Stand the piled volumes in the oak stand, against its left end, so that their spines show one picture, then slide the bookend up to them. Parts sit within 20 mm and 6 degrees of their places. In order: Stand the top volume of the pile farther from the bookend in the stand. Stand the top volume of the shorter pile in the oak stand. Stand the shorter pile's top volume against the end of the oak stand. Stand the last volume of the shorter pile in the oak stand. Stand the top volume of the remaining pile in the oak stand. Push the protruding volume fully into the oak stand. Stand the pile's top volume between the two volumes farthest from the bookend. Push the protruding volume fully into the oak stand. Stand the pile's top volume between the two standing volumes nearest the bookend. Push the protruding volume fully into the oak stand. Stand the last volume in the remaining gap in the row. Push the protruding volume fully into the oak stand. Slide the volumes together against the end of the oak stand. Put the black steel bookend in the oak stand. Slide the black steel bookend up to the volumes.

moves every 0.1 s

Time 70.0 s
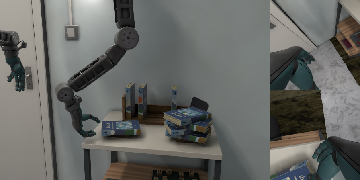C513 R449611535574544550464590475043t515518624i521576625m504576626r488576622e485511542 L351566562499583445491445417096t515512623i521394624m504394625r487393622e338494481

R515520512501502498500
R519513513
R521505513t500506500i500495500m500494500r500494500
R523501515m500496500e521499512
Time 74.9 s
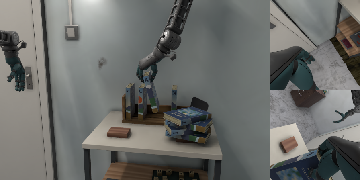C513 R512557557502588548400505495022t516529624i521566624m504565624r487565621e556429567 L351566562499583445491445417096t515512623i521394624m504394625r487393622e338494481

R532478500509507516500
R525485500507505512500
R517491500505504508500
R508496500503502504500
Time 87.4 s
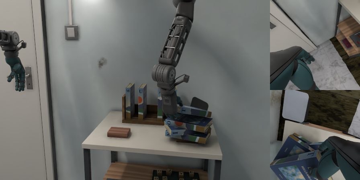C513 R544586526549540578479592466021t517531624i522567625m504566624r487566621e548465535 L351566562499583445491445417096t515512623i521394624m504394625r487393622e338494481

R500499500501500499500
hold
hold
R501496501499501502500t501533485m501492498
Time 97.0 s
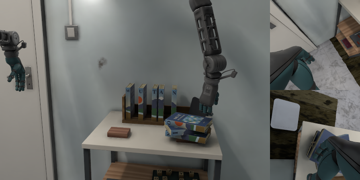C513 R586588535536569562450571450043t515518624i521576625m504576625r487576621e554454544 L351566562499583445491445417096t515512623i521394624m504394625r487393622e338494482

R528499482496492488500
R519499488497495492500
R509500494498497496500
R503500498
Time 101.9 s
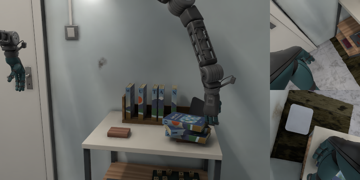C513 R588598532540567563465575443043t515518624i521576625m504576625r487576621e547470556 L351566562499583445491445417096t515512623i521394624m504394625r487393622e338494481

R487499504
R487498504
R486498505
R487498505
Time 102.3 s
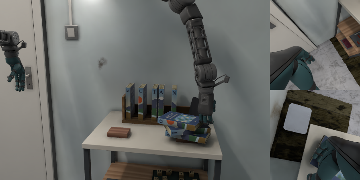C513 R582597534540567563465575443043t515518624i521576625m504576625r487577621e549467558 L351566562499583445491445417096t515512623i521394624m504394625r487393622e338494481

R489497503
R490494502
R489489502500503500500
R485485503501507499500
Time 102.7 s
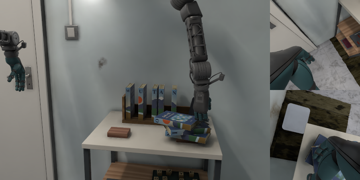C513 R577594535541567562464575444043t515518624i521576625m504576625r487577621e551463559 L351566562499583445491445417096t515512623i521394624m504394625r487393622e338494481

R471487505502513497500
R455492507503519496500
R442496509503524495500
R437498510503527494500e495509510
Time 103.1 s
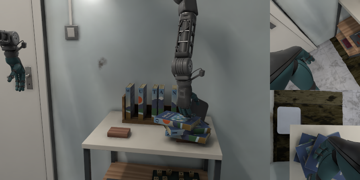C513 R561590538560562551455579457043t515518624i521576625m504576625r487577621e552458562 L351566562499583445491445417096t515512623i521394624m504394625r487393622e338494481

R434500511503528493500
R434501512504528493500
R435501511503528493500
R437502511503528494500
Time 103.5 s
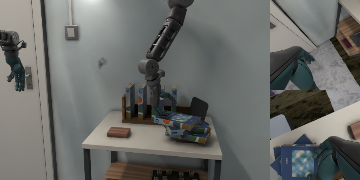C513 R533589542581553524451585481043t515518624i521576625m504576625r487577621e547468565 L351566562499583445491445417096t515512623i521394624m504394625r487393622e338494481

R441508511503526494500
R448513509503523494500
R461514507502517496500
R476512505502511498500
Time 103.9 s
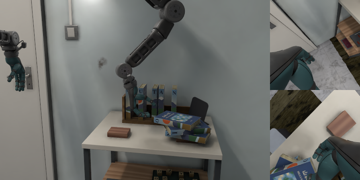C513 R511593545589546497454589500043t515518624i521576625m504576625r487577621e538482566 L350566562499583445491445417096t515512623i521394624m504394625r487393622e338494481

R491508502501505499500
hold
hold
hold
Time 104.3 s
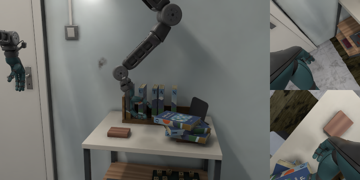C513 R509595545589545494455589503043t515518624i521576625m504576625r487577621e535484566 L351566562499583445491445417096t515512623i521394624m504394625r487393622e338494481

R504508502500501498500e495504504
R509516504500502496500
R515522507500503494500
R520523506499503493500
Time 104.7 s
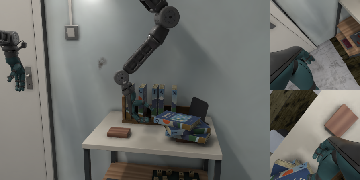C513 R513601547591540491460592504043t515518624i521576625m504576625r487577621e532487567 L351566562499583445491445417096t515512623i521394624m504394625r487393622e338494481

R523515503
R524506500t500505500i500495500m500495500r500495500
R526501497
R523500497i500495500m500495500r500495500
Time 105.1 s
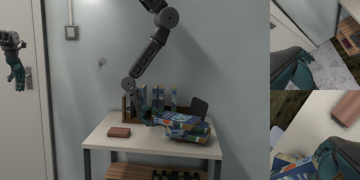C513 R522605547593536490464593504038t515521624i521573625m504573625r487574621e533487566 L351566562499583445491445417096t515512623i521394624m504394625r487393622e338494481

R516500498500500500500t500503500i500495500m500495500r500495500
R510499499t500503500i500495500m500495500r500495500
R504500499t500503500i500495500m500495500r500495500
Rt500498500i500495500m500495500r500495500
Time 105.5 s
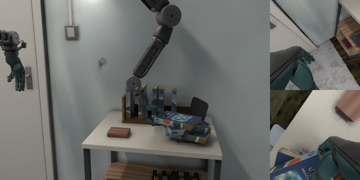C513 R528605546592537490464593504028t515524624i521567625m504567625r487567621e535485566 L351566562499583445491445417096t515512623i521394624m504394625r487393622e338494481

R501500500i500495500m500495500r501500500
Ri501500500m500494500r500501500
R501499500t501508499i500496499m500498499r500499500
R501498500t502522495i499489496m500495497r500497499
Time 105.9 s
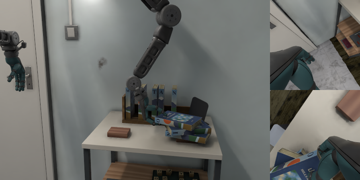C513 R528605546593537490464593504025t515524624i521565626m504565626r487567622e535485566 L351566562499583445491445417096t515512623i521394624m504394625r487393622e338494481

R500494500t503533489i499482493m500491495r500495499
R499489500500500499500t503533487i499480492m500489495r501494498
R500486501t503533487i499479492m500488495
R500484500
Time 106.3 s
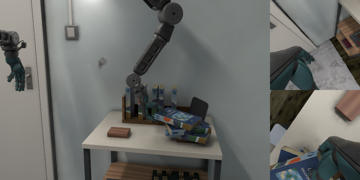C513 R528601546593536490464593504022t516527624i520564625m504563625r488564621e537483566 L351566562499583445491445417096t515512623i521394624m504394625r487393622e338494481

R503482500500500501500r500497499
R504482500m501490497r500498500
R506482500500500501500
R506483499
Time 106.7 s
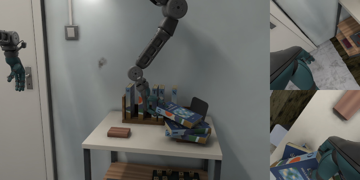C513 R530593546592538490462592504021t516526624i519563624m504562624r488562621e542477567 L351566562499583445491445417096t515512623i521394624m504394625r487393622e338494481

R505486499500500500500
R503490499500500500500t501534486m500492497r500498500
R502494500
hold
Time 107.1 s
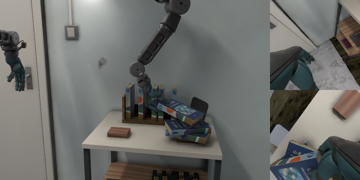C513 R531589546591539490461592504021t516526624i519563625m503562624r488562621e545472566 L351566562499583445491445417096t515512623i521394624m504394625r487393622e338494481

hold
hold
R503494499501500502500
R507488497502500506500t500534485
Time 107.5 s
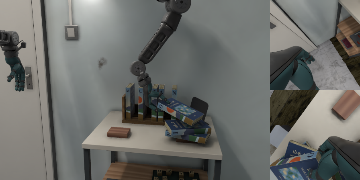C513 R531588546590542490458591505021t516526624i519563625m503562624r488561621e545471566 L350566562499583445491445417096t515512623i521394624m504394625r487393622e338494481

R515479495503499512500
R519472494504499517500
R525468493506499520500
R527468492506498522500
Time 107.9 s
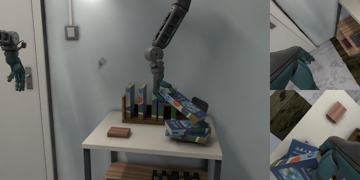C513 R540578543576565496435576511021t516527624i519563625m503562624r488562621e554450565 L351566562499583445491445417096t515512623i521394624m504394625r487393622e338494481

R524471492505498520500t499534486r500498499
R519477493504499515500
R514483495503499512500
R513485496503499511500
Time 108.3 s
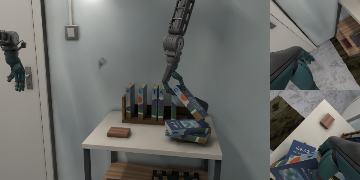C513 R546569541558581501419558513021t515527624i519563625m503562625r488562621e557432564 L351566562499583445491445417096t515512623i521394624m504394625r487393622e338494481

R514485496503499510500
R508485498504498511500
R500485501507497513500t499534486i501481493m501493498
R491486504508497514500
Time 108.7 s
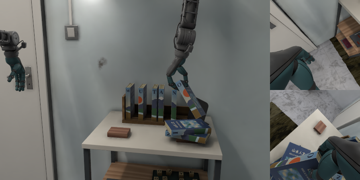C513 R548563541542590510410541514021t514527624i520563625m503562625r487563621e557425564 L351566562499583445491445417096t515512623i521394624m504394625r487393622e338494481

R474489508510496514500
R457494514512495514500
R446500518514495514500
R445504519515495513500
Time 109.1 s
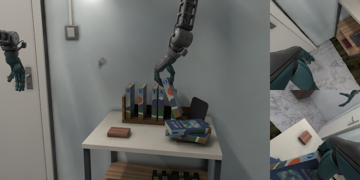C513 R528562548521593529403518513021t514526624i521562625m504563625r487564621e557427564 L351566562499583445491445417096t515512623i521394624m504394625r487393622e338494481

R445509519515495512500
R446514519514495512500
R447520519514495512500i499482494
R449523519514495511500
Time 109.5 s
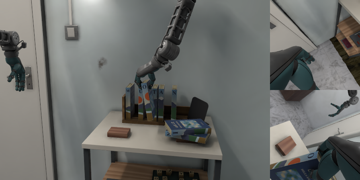C513 R504569557502587549400498508021t514526624i521562625m504563625r487564622e556443563 L351566562499583445491445417096t515512623i521394624m504394625r487393622e338494481

R454523516512496510500
R462521513510497509500
R474515510507498506500
R483509507505498504500
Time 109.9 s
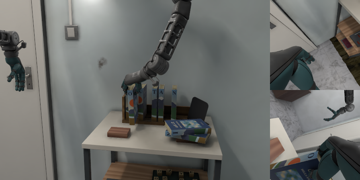C513 R490576562490580559401486503021t514527624i521562625m504563625r487564622e551460562 L351566562499583445491445417096t515512623i521394624m504394625r487393622e338494481

R493504503
Rt501534485
hold
hold
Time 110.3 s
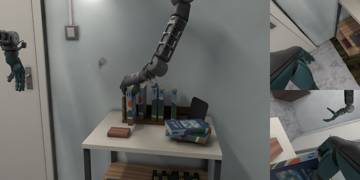C513 R488577563488579560401484501021t514527624i521562625m504563625r487564622e551462562 L351566562499583445491445417096t515512623i521394624m504394625r487393622e338494481

R500499500500501500500
R500499501499501501500
R500500503498501501500
R501501505497501501500
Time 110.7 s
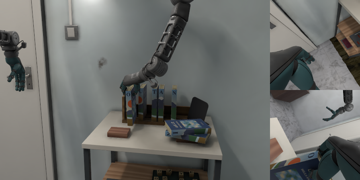C513 R488578564488580559401483503021t514527624i521563625m504563626r487564622e551462563 L351566562499583445491445417096t515512623i521394624m504394625r487393622e338494481

R501501507496501502500
R502500509496501502500
R504500515497501501500
R504501522
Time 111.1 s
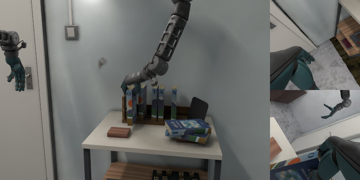C513 R489578568487583554402481505021t514527624i521563625m504563626r487564622e551460564 L351566562499583445491445417096t515512623i521394624m504394625r487393622e338494481

R505501528t502534486r500495498
R506502530
R507502529
R505503527500501500500
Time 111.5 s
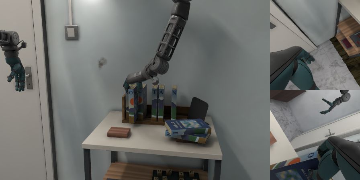C513 R491580581487583554402481506021t514527624i521563625m504563626r487564622e551459567 L351566562499583445491445417096t515512623i521394624m504394625r487393622e338494481

R504505519
R502507512
R501507505
R500505502t501526491i500486495m501494498r500496499
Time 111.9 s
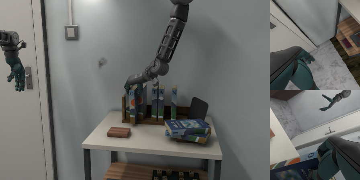C513 R492583586487583554402481506021t514527624i521563625m504563626r487564622e550460568 L351566562499583445491445417096t515512623i521394624m504394625r487393622e338494481

R500503500t500509498i500495499m500498500r500499500
Rt500499500i500501500m500501500r500501500
Rt500497500i500503500m500503500r500503500
Rt500496500i500505500m500505500r500505500
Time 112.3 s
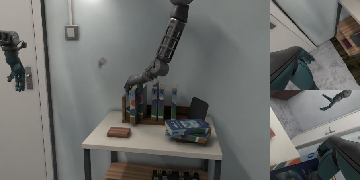C513 R492583586487583554402481506027t514523624i521565625m504565626r487566622e550461568 L351566562499583445491445417096t515512623i521394624m504394625r487393622e338494482

Rt501492500i500512500m500511500r500510500
Rt501494500i500509500
Rt501497500
Rt501501500m500501500
hold
R500500499
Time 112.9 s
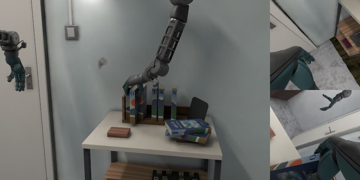C513 R492583586487583554402481506042t515518624i521575625m504575626r487575622e550461568 L351566562499583445491445417096t515512623i521394624m504394625r487393622e338494481

R499500494
R498501487
R496502476
R494504468
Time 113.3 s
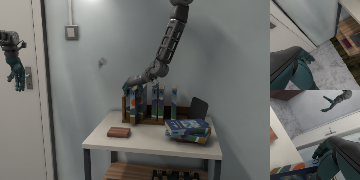C513 R491584580488583554402481506041t515519624i521575625m504575626r487575622e550462567 L351566562499583445491445417096t515512623i521394624m504394625r487393622e338494481

R495511466500501498500
R498520469500502496500
R503532475501504494500
R508542481501505491500
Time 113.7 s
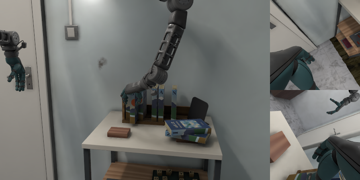C513 R491592567494583555401486509041t515519624i521575625m504575626r487575622e546471562 L351566562499583445491445417096t515512623i521394624m504394625r487393622e338494482

R509547487501506490500
R510547492501506491500
R509542501501504493500
R508534511500503495500
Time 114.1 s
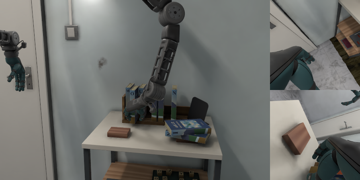C513 R495612564508582557401498517041t515519624i521575625m504574626r487575622e536486556 L351566562499583445491445417096t515512623i521394624m504394625r487393622e338494482

R506524518
R504516520
R504506521
R505498521
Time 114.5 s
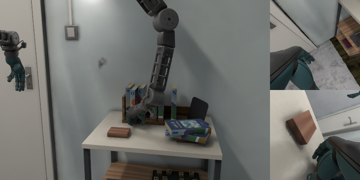C513 R497619571510582556402500518041t515519624i521575625m504574626r487575622e531491558 L351566562499583445491445417096t515512623i521394624m504394625r487393622e338494481

R505494523
R504493524
R503495522r501500500
R504498519
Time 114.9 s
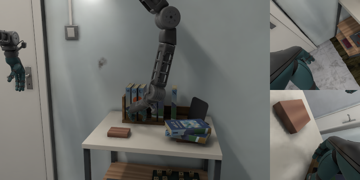C513 R499617581511582556402500518041t515519624i521575625m504574626r487575622e533488562 L351566562499583445491445417096t515512623i521394624m504394625r487393622e338494481

R502501512
R501501507
Rr499500500
R501500503r499500500
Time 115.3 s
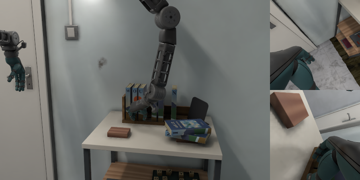C513 R499617585510582556402500518041t515519624i521575625m504574626r488574621e533487563 L351566562499583445491445417096t515512623i521394624m504394625r487393622e338494481

hold
hold
R500495500
R500490497r498501500
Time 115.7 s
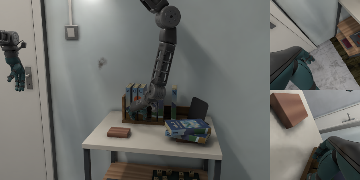C513 R499616585510582556402500518041t515519624i521575625m504574626r488574621e534487563 L351566562499583445491445417096t515512623i521394624m504394625r487393622e338494481

R501484491501499499500
R504480485500497498500t500499500i500501500m500501499r500502500
R514478482500494495500
R526478483500489491500m500501500
